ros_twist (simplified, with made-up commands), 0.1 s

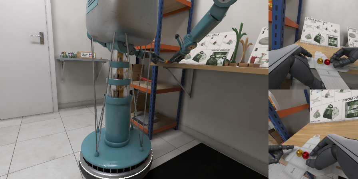R 398 -45 793, -15 80 -58, 99 14 -7, 5, tips 15 32 125, 16 60 125, 7 43 74. L 355 40 791, 37 -76 -53, -93 -30 -22, 72, tips 15 12 123, 15 -106 124, 6 -44 74. Base. Camera -379 -714 785, 56 80 -21, 83 -56 5

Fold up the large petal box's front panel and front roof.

right_twist: {linear: {x: -0.003, y: 0.001, z: -0.006}, angular: {x: 0.00, y: 0.00, z: 0.00}}
right_gripper: {position: 0.005}
right_thumb: {thumb_x: 0.000, thumb_y: 0.000, thumb_z: 0.000}
right_index: {index_x: 0.000, index_y: 0.000, index_z: 0.000}
right_middle: {middle_x: 0.000, middle_y: 0.000, middle_z: 0.000}
left_twist: {linear: {x: 0.034, y: 0.009, z: 0.092}, angular: {x: -0.24, y: 0.35, z: 0.23}}
left_gripper: {position: 0.072}
left_thumb: {thumb_x: 0.000, thumb_y: 0.000, thumb_z: 0.000}
left_index: {index_x: 0.000, index_y: 0.000, index_z: 0.000}
left_middle: {middle_x: 0.000, middle_y: 0.000, middle_z: 0.000}
cmd_vel: {linear: {x: 0.000, y: 0.000}, angular: {z: 0.00}}
